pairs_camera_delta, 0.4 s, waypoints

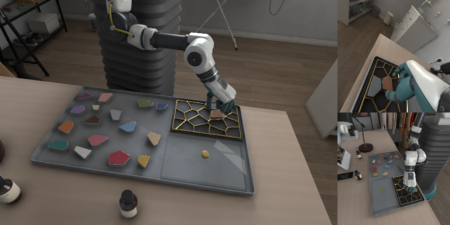R 177 -11 731, -6 72 69, 92 31 -23, 29, tips 15 16 124, 15 77 126, 6 44 74, -10 40 66, -22 39 59. Base. Camera 544, 5 -71 -70

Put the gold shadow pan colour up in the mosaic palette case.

position x=-52 y=+15 z=-44 rotation rx=+0.1 ry=-1.3 rz=-1.4 grip=-8 thumb thumb_x=+0 thumb_y=+7 thumb_z=-1 index index_x=+0 index_y=-6 index_z=-1 middle middle_x=+0 middle_y=+0 middle_z=+0 ring ring_x=+0 ring_y=+0 ring_z=-1 little little_x=+0 little_y=+0 little_z=+0 | base forward=+0 left=+0 turn_left=+0.0
